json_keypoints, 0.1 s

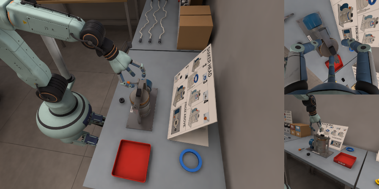R 406 4 239, 47 -1 -88, 47 -84 26, 59, tips 0 -37 146, 32 19 146, -33 19 146. Camera 506 -439 731, -11 58 -81, 99 6 -9
{"arm": {"points": [348.7, 5.1, 344.3, 387.0, 37.2, 228.3, 424.1, -29.4, 249.0], "thumb": [0.0, -37.5, 146.2], "index": [32.3, 19.1, 146.5], "middle": [-32.6, 18.7, 146.4]}}

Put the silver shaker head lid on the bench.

{"arm": {"points": [356.2, -20.9, 347.9, 405.1, 8.6, 235.3, 433.6, -61.7, 256.8], "thumb": [0.0, -37.3, 146.1], "index": [31.8, 18.3, 146.2], "middle": [-33.0, 19.2, 145.9]}}
